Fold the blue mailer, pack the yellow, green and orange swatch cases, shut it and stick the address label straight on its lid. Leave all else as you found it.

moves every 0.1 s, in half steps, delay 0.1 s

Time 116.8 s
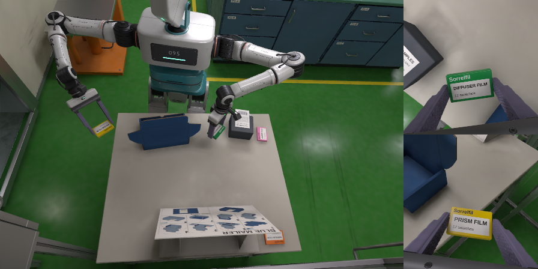C559 R407742392544577453427500431084e353682494 L539744400500600499439499421084e608658425

L426490594503534500500e437458455
L409494556503536500500
L390500515501536502500
L381504481502534503500
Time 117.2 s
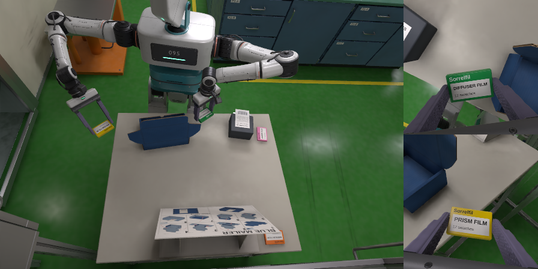C559 R407742392544577453427499431084e353682494 L520741418501600499418501442084e586648411

L381506461502532503500e386502445
L382508453501532502500e389510455
L381508451500532503500e392518465
L381508451500530503500
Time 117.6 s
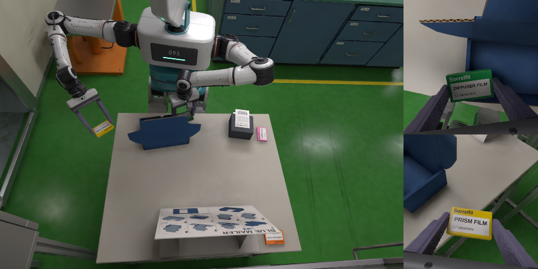C559 R407742392544577453427499431084e353682494 L498743412501600500408501461084e567649403

L389506455498528504500
L431504473498518504500
L475502491
hold
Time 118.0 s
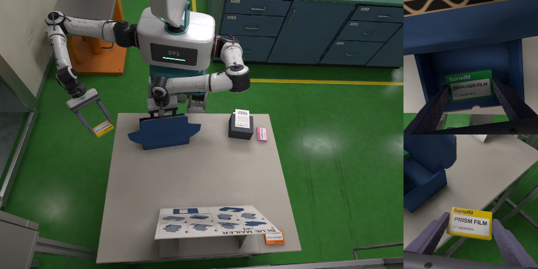C559 R407742392544577453427500431084e353682494 L476744403500600500402500480084e548654399

L499500498
hold
hold
L500540497
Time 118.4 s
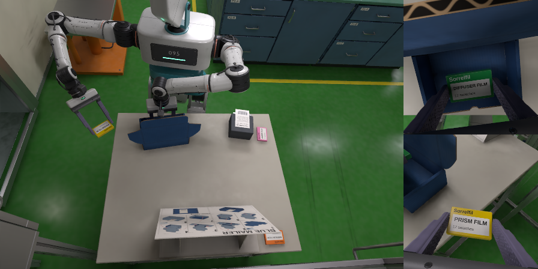C559 R407742392544577453427500431084e353682494 L476744403500600500402500480084e548654399

L501580492
L503594490
L503586490e487542490
L503558495e491526495
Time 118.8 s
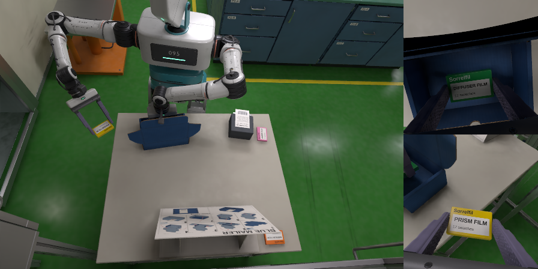C559 R407742392544577453427500431084e353682494 L477761401500600500402500480084e545664396

L502530499
L500516500
L500514500500500500516
L500508500
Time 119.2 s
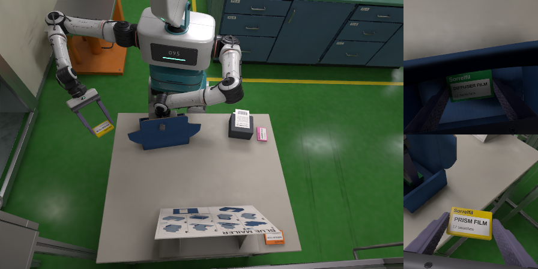C559 R407742392544577453427500431084e353682494 L477768401500600500402500480084e544667395

L500502500
hold
hold
hold
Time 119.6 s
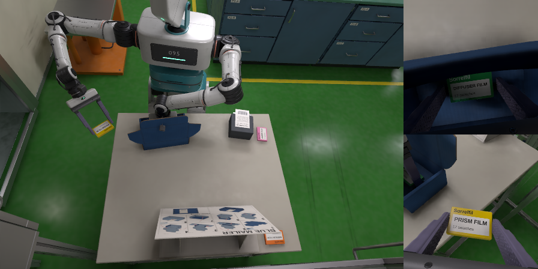C559 R407742392544577453427500431084e353682494 L477768401500600500402500480100e544667395

L500446503
L502394506
L518384514500498500500
L541400524502494499500e552436521
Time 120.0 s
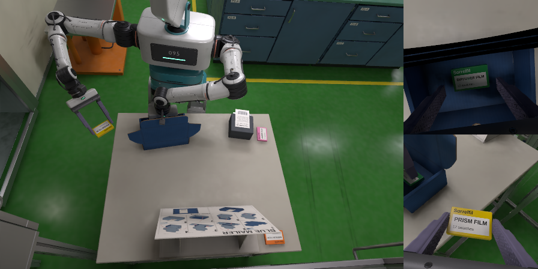C559 R407742392544577453427500431084e353682494 L478751402499600499402499479100e550658397

L574436536502490499500
L600472546502486499500
L615490550502484499500
L617492546502480499500e612486542
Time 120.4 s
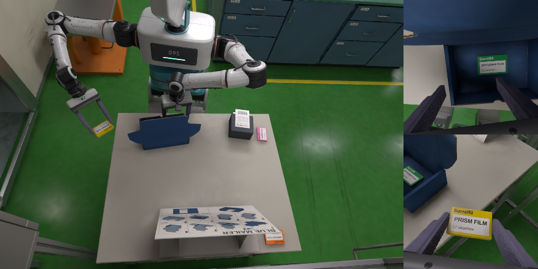C559 R407742392544577453427500431084e353682494 L499741411499600500405499470100e570650403

L620494530502472499500e617494556
L623496511500464497500e626510567
L625498491500456497500e626526579
L622498478503450498500e617538588
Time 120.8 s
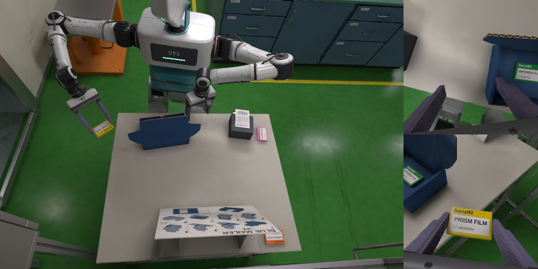C559 R407742392544577453427500431084e353682494 L525740414499600499416499446100e598652418

L618498469503444498500e603546592
L610500462500436497504e582548588
L598500459500432497500e558542574
L585498456500430497507e539538556
